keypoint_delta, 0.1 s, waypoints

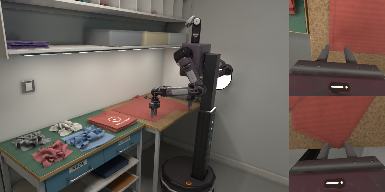R 486 684 2061, 0 100 0, 55 0 83, 44. L 103 665 1722, -3 100 1, 55 1 83, 44. Base. Camera 1517, 1 28 96, 100 -3 0

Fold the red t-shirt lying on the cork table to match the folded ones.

R499500501502500500500499500 L513500499499500498500499498 B500501500
